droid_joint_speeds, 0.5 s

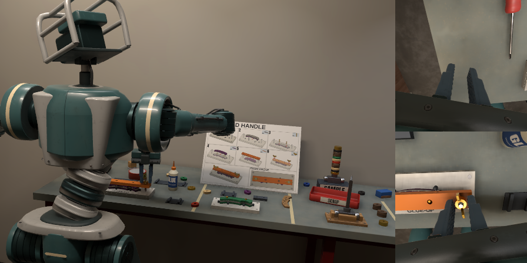R joints 83 34 -100 120 -103 81 -104, 355 -93 867, 2 0 -100, 18 -98 0, 22. L joints 55 54 -55 107 73 -100 25, 438 274 902, 0 -1 -100, -35 -94 1, 22. Torso joints 386. Base. Camera -1073 -529 1388, 96 16 -21, 17 -98 5

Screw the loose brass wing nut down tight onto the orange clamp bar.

[0.00, 0.00, 0.00, 0.00, 0.00, 0.00, 0.00, 0.91, 0.00, 0.00, 0.00, 0.00, 0.00, 0.00, 0.00, 0.80, 0.000, 0.000, 0.000, 0.000]
